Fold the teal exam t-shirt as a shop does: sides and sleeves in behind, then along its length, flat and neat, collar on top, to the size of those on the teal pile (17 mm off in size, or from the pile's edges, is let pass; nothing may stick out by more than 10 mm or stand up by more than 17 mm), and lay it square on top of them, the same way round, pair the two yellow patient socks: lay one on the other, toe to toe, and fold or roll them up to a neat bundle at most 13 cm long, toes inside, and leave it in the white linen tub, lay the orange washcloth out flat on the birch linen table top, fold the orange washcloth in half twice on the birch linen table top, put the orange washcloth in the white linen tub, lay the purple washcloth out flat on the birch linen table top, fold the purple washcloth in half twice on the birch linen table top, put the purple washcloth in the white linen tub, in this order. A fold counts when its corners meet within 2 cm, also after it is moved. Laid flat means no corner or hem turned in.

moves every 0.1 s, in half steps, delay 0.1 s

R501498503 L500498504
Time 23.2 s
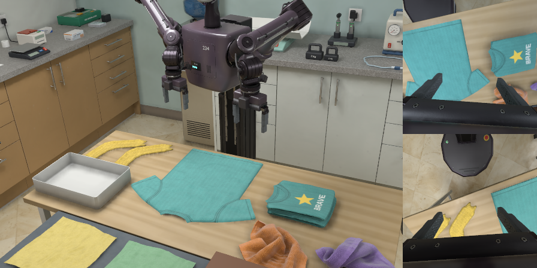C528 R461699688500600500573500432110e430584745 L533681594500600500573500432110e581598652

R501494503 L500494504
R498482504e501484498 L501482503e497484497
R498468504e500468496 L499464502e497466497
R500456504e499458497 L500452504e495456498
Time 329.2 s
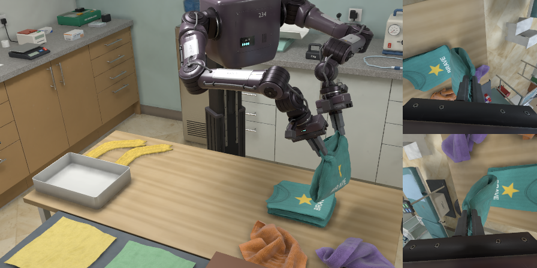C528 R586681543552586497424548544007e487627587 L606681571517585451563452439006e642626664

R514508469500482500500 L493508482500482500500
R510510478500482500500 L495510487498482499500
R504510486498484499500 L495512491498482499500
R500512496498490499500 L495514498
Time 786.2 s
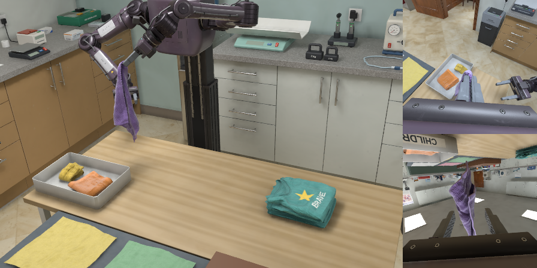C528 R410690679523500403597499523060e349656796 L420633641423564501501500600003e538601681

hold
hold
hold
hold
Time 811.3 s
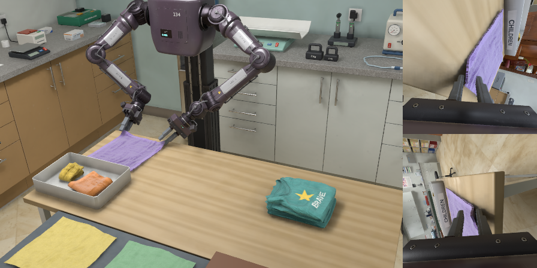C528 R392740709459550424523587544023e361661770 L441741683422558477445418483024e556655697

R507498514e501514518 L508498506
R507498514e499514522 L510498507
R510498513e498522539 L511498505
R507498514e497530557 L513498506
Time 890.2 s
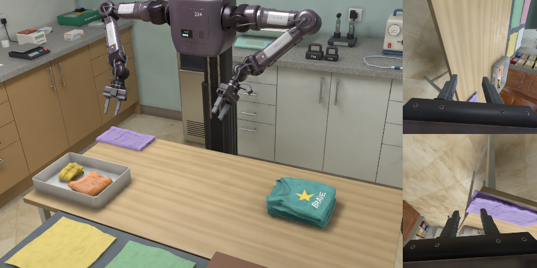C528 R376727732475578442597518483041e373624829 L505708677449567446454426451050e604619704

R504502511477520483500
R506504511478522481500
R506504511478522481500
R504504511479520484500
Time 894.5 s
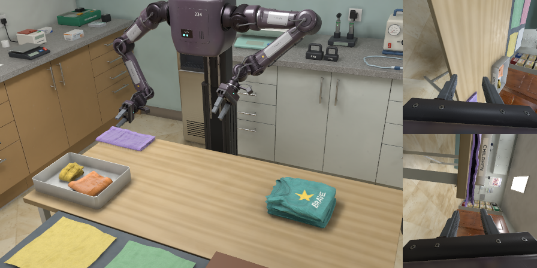C528 R381742738459512409511402482041e387667821 L505708677449567446454426451050e604619704

R502508501486504487500e528522510
R502508501488504488500e527522508
R502506501489504491500e523520503
R502504501
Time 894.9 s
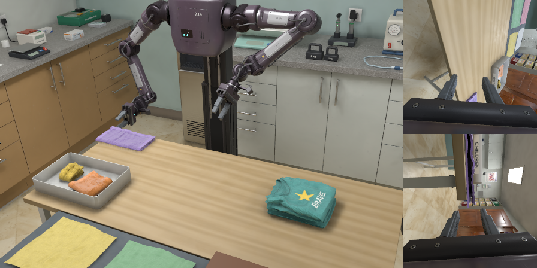C528 R381744738458507410501400492041e394673824 L505708677449567446454426451050e604619704

hold
hold
R496498494
R493496486499500497500e502500501
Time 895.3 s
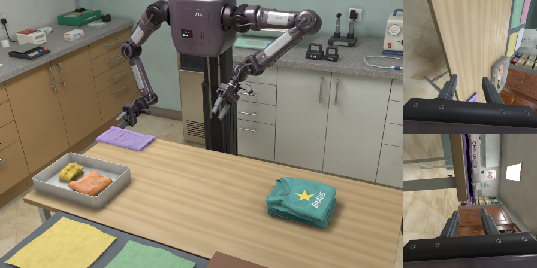C528 R381744738457505410499400495041e395674824 L505708677449567446454426451050e604619704

R491496481e504500502
R492498479e503502499
R489496476500502500500e503504499
R488496473e505504502
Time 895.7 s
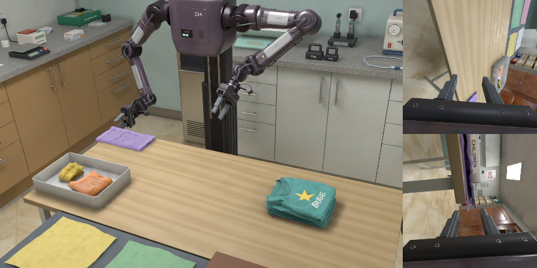C528 R379744733457505410498400496041e396674823 L505708677449567446454426451050e604619704

R488498473e508504501
R488500473e507506499
R486500472e503506493
R486498472e499504488
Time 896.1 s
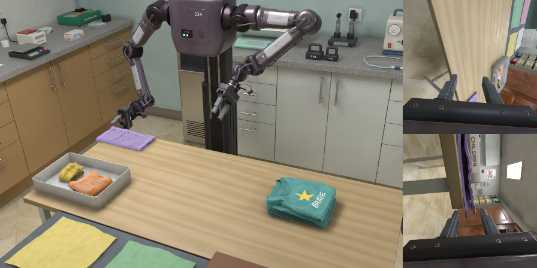C528 R376744727456505410498400496041e397676823 L505708677449567446454426451050e604619704

R486498472
R487500475
R489500476
R490498478
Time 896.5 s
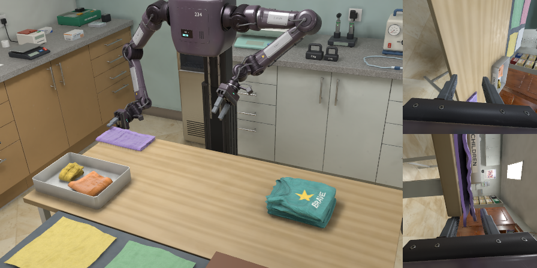C528 R373744720456505410498400496041e397677820 L505708677449567446454426451050e604619704

R491500481
R491500485
R494500493
hold
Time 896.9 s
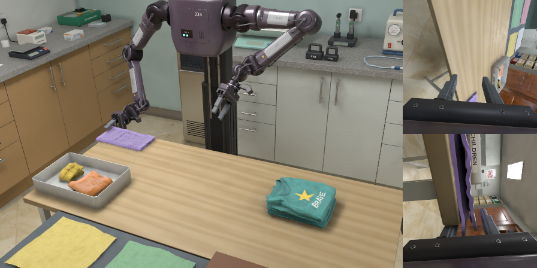C528 R371744716456505410498400496041e397678818 L505708677449567446454426451050e604619704

hold
R502498501501500498495
hold
R501500503500500500500
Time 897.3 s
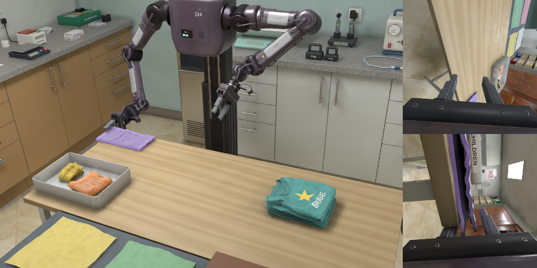C528 R371744715456506410497400495041e397678818 L505708677449567446454426451050e604619704

hold
R501498503500500500495
hold
R499500502500500500495
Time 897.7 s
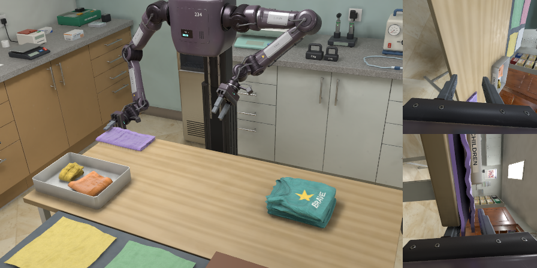C528 R371744716456506410497400495031e397678818 L505708677449567446454426451050e604619704

R499500502
R502498501499500502495
R502498501
R502498501500500500495
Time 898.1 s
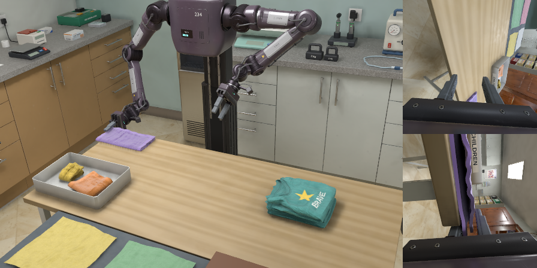C528 R371744716456505410498400495021e397678818 L505708677449567446454426451050e604619704

R499498502
R499500502500500500495
hold
R502498501498500499497
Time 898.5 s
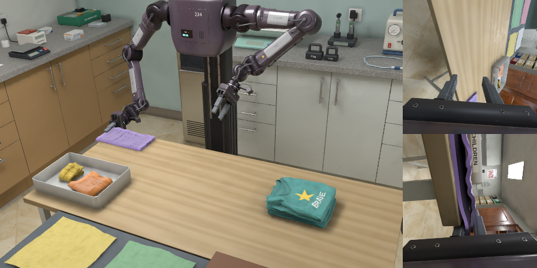C528 R371744716456506410497400495012e397678818 L505708677449567446454426451050e604619704

hold
R501498503500500500497
hold
hold
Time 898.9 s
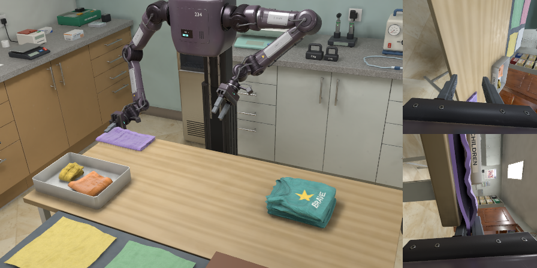C528 R371744716456505410497400495005e397678818 L505708677449567446454426451050e604619704

hold
R499502502
hold
R502500501
R502500501
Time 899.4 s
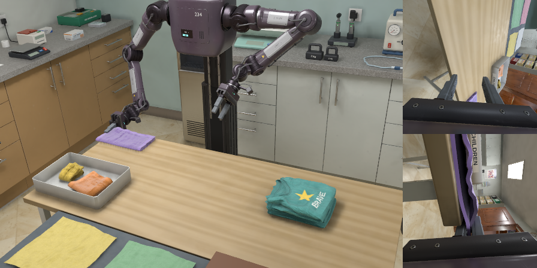C528 R371744716456505410497400495005e397678818 L505708677449567446454426451050e604619704

hold
R502500501
R502502501
hold
hold
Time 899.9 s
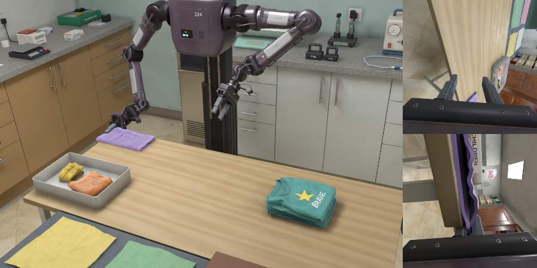C528 R371745715456505410497400495005e398679817 L505708677449567446454426451050e604619704

hold
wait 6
R504494500504498506500
R507488499508498512500
R511484496507498514500
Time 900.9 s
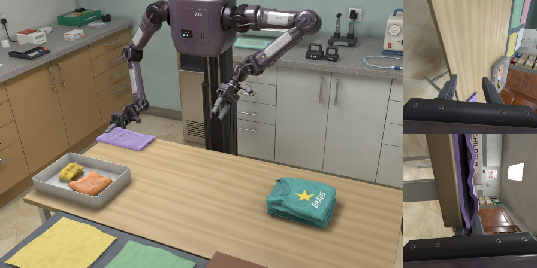C528 R371744715456506410500400493005e397678818 L505708677449567446454426451050e604619704

R513482495506498516500
R518480493507498518500
R522478490509498519500
R525476487510498517500
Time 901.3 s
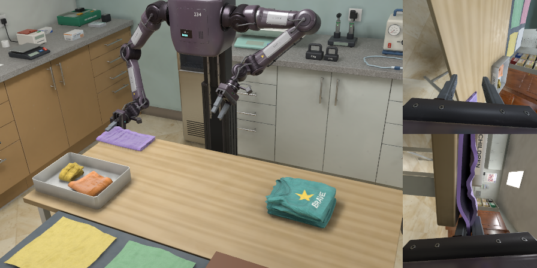C528 R372741715456506410514402486005e395677819 L504708678449567446454426452050e604619704

R519478491509500519500
R516480494510498522500e490492493
R513480495512498523500e487490494
R513480495512500523500e489492495
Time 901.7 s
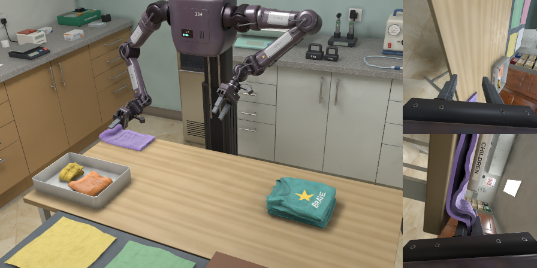C528 R377737712456507410528406479005e393675818 L505708677449567446454426451050e604619704

R516480494511498524500
R517480492513498525500
R517482492513498525500
R518480493513498525500
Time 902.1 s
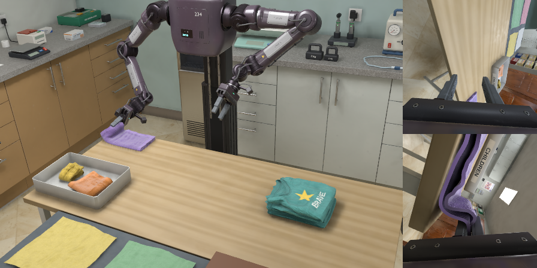C528 R380733710456507411545415471005e391673818 L505708677449567446454426451050e604619704

R518480493514500528500
R517482492514500528500
R519484491514498528500
R519484491516498529500
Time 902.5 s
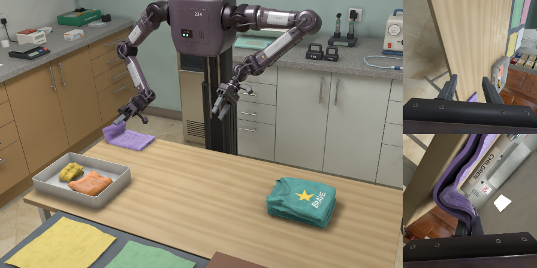C528 R384729708455508411561430463005e391673817 L505708677449567446454426451050e604619704

R521484492516498529500
R519486491516498529500
R519486491516498529500
R521486492516498529500
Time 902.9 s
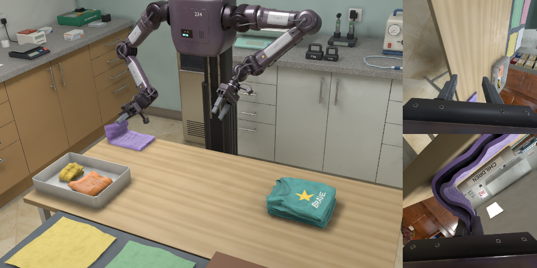C528 R388726706454509411575450456005e390673816 L505708677449567446454426451050e604619704

R521488492517498531500e497504486
R522490490517496531500
R520492489517496531500
R519494491517498531500
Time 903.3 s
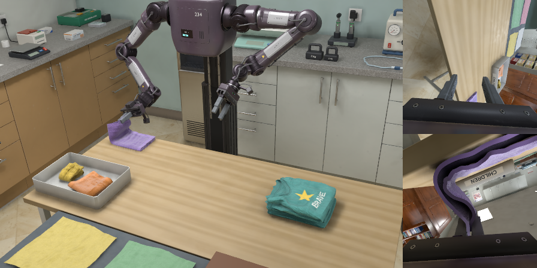C528 R393723703454510412585475453005e390674813 L505708677449567446454426451050e604619704

R521494492518498530500
R521494492518498530500
R519496491516498529500
R511498496510498517500
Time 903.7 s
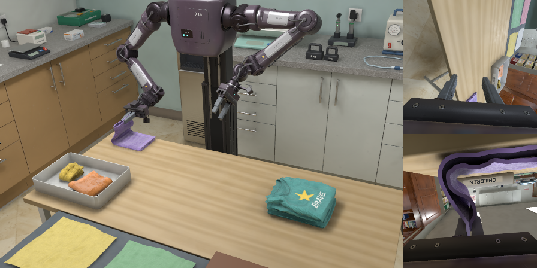C528 R398722701453511412588501453005e392676811 L505708677449567446454426451050e604619704

R504500500
hold
hold
hold
hold
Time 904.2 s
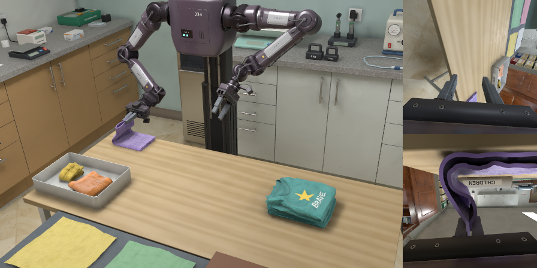C528 R399723700453511412588507454005e392677810 L505708677449567446454426451050e604619704

R498498504
hold
hold
R501500503499500502500
hold
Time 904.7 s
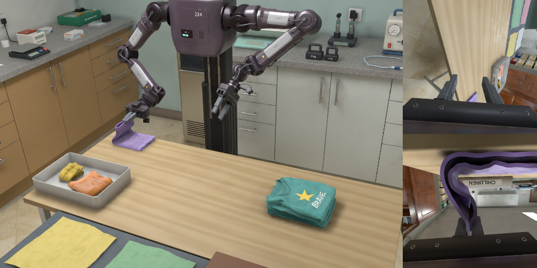C528 R398722700453511412588507454005e392676810 L505708677449567446454426451050e604619704

hold
R508498497508498512500
R517498492515498526500
R521500492517498531500e507510479
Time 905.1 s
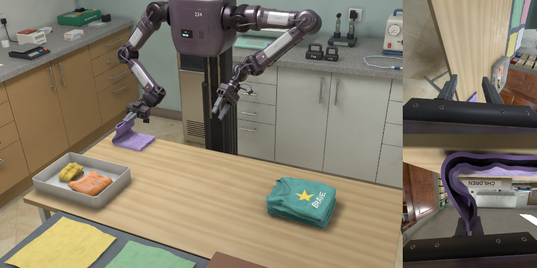C528 R400723700453511412588514455005e392677810 L505708677449567446454426451050e604619704

R521502492518496530500
R520502489518496530500e513512490
R519504491518498530500e523518497
R520506494518498530500e522516494
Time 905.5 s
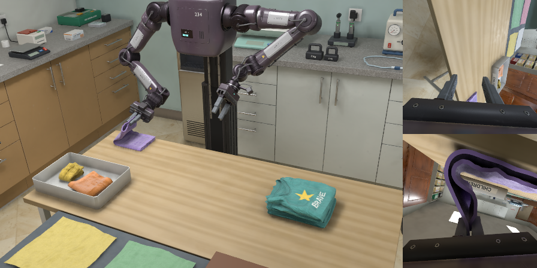C528 R404723697453512413583540461005e395679807 L505708677449567446454426451050e604619704

R519506491516496529500
R519508491516496529500
R519508491516496529500e519514491
R518508493516496529500e523516497
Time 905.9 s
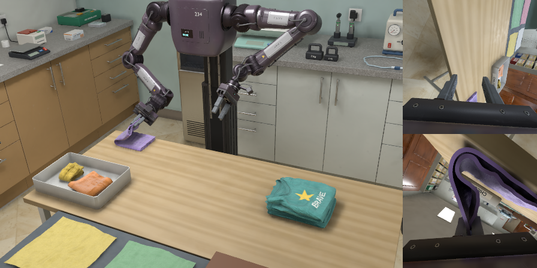C528 R409725695452513413572562469005e399682805 L505708677449567446454426451050e604619704

R518510493517496527500e520514494
R518512495517496527500
R517512492515498526500
R517514492516498524500e522514490
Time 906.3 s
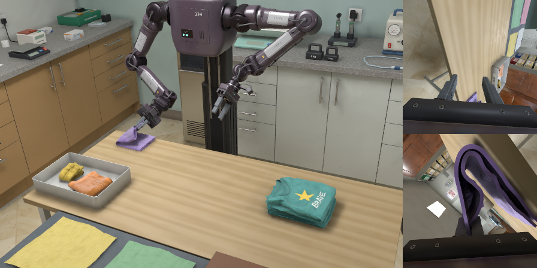C528 R413728693452513413558579480005e403685803 L505708677449567446454426451050e604619704

R516514494516496524500e525514498
R515514496514496523500
R516514494514496523500
R516514494513496521500
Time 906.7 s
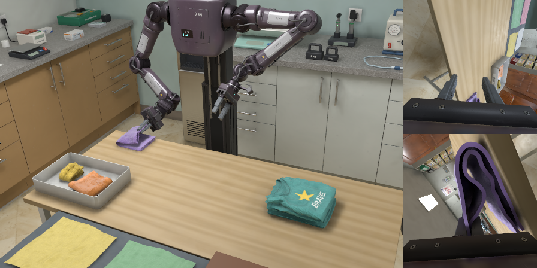C528 R416731691451514414543590491005e408688801 L505708677449567446454426451050e604619704

R514514493513498521500
R513514495513498521500
R513514495513496521500
R512514497512496518500
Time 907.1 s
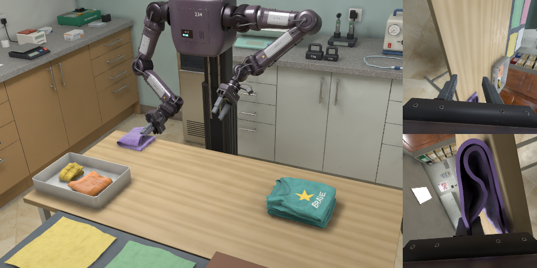C528 R420734689451515414528596501005e412690798 L505708677449567446454426451050e604619704

R512514497510498517500
R511514496510498517500
R511512496511498516500e524508500
R510512498510498513500
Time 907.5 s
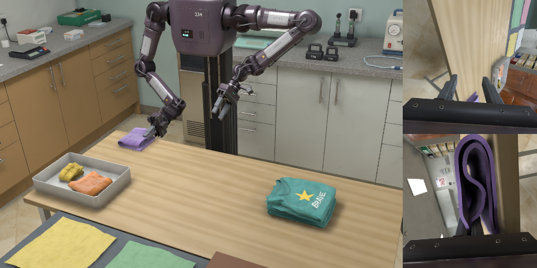C528 R422738687450515415515598509005e415691795 L505708677449567446454426451050e604619704

R507512499508498512500
R504506500503498508500
hold
hold
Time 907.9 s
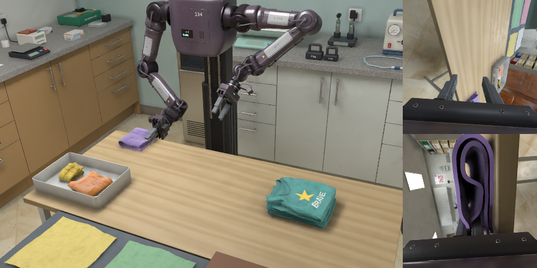C528 R424740687450516415508599514005e418692795 L505708677449567446454426451050e604619704

R499498502
hold
R500498500500498500500
R501498498500496500500
R501498498500494500500
R501498498500494500500
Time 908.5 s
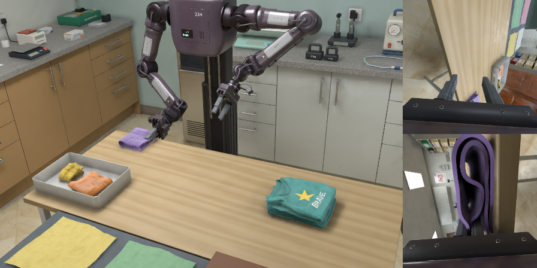C528 R424740686451516414508599514005e418692795 L505708677449567446454426451050e604619704

R501498498500494500500
hold
R500498500500498500500
R499498502
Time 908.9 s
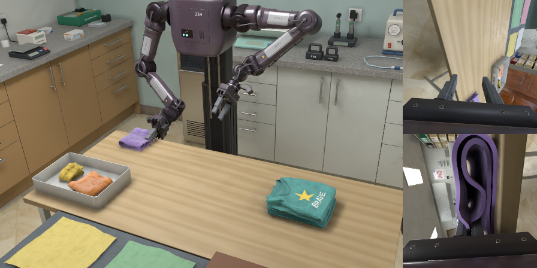C528 R424740685455516412507599514005e416691795 L505708677449567446454426451050e604619704

hold
hold
R499496502500500500514
R499492502
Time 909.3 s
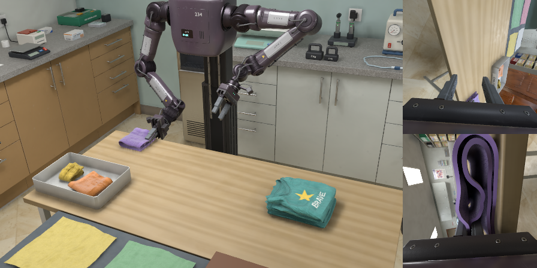C528 R424739685455516412507599514005e415691796 L505708677449567446454426451050e604619704

R497490501
R497492501499500502500
R499494502
hold
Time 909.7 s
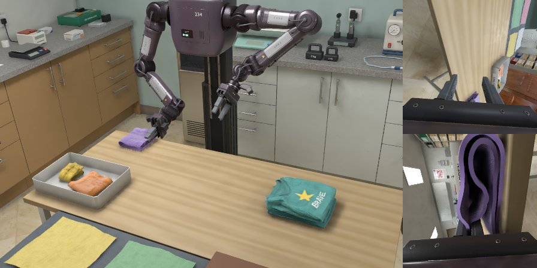C528 R424738685455516412507599514005e415691796 L505708677449567446454426451050e604619704

hold
hold
hold
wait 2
R504500500
